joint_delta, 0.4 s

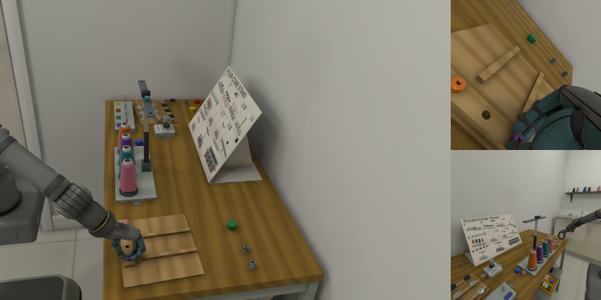R joints -87 -33 -128 106 7 27 -57, 425 -293 29, 2 -1 -100, 100 0 2, 9, tips 13 28 104, 18 49 105, 4 51 105. Torso joints 383. Base. Camera 414 -1036 780, 25 82 -51, 97 -24 10

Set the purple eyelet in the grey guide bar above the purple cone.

R514527518486509537509491t501506499i500496499m500497499 B500500500
